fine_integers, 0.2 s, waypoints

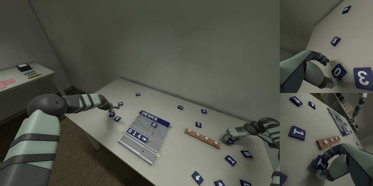R 454 -542 34, 1 0 -100, 16 99 0, 32, tips 12 13 104, 20 57 105, 5 58 105, -8 35 48. L 655 242 49, -1 0 -100, -98 -21 1, 47, tips 12 -9 105, 20 -69 105, 5 -69 106, -8 -34 55. Base. Camera 142 0 643, 78 2 -62, 3 -100 0
45351,-54186,3378,2537,31250,46,3204,1227,1283,10445,1973,5727,10487,544,5767,10514,-844,3462,4763,65466,24177,4899,24418,-19663,-28,4709,1226,-936,10457,1952,-6918,10534,542,-6891,10556,-823,-3382,5500,0,0,0

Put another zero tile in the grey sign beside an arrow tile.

45965,-50015,5239,3083,31211,63,1733,1330,2862,10183,1895,5035,10312,515,5057,10292,-841,3481,4720,65463,24196,4870,24411,-19655,-16,4729,1230,-945,10459,1948,-6910,10536,541,-6935,10545,-821,-3381,5510,7,8,1
